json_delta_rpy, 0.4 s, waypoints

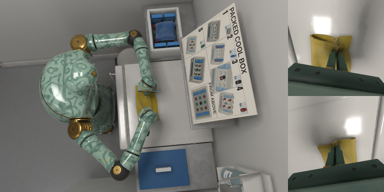R 504 -197 47, 5 0 -100, -99 -9 -5, 4. L 503 -14 22, -1 0 -100, 99 -11 -1, 7. Base. Camera 470 -306 1277, 1 21 -98, 100 -5 0

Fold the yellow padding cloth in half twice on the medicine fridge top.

{"right": {"position": {"x": 0.1, "y": 0.0, "z": -0.1}, "rotation": {"roll": 0.0, "pitch": 0.0, "yaw": -0.1}, "grip": 0.00}, "left": {"position": {"x": -2.2, "y": 2.0, "z": 1.4}, "rotation": {"roll": 0.0, "pitch": -0.4, "yaw": 0.5}, "grip": 0.03}}
